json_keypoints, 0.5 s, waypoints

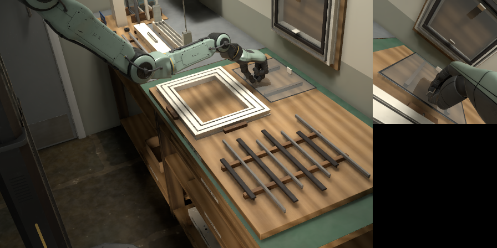R 802 176 69, 17 0 -98, 98 3 17, 1, tips 20 43 149, 31 64 150, 8 64 150, -14 48 80. Base. Camera 39 -1225 979, 25 78 -57, 92 -37 -10
{"arm": {"points": [781.4, 175.9, 186.7, 791.9, 176.0, 66.7, 812.9, 176.6, 70.4], "thumb": [19.7, 43.3, 148.7], "index": [30.8, 63.8, 149.5], "middle": [8.2, 63.7, 150.0], "ring": [-13.6, 48.1, 79.9]}, "base": [0.0, 0.0, 0.000]}

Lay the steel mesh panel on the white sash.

{"arm": {"points": [772.7, 175.1, 221.0, 791.6, 176.1, 102.1, 811.1, 176.5, 106.9], "thumb": [27.8, 95.8, 117.4], "index": [23.7, 35.3, 136.0], "middle": [5.8, 40.2, 134.1], "ring": [-13.5, 48.2, 73.3]}, "base": [-0.1, 0.0, 0.000]}
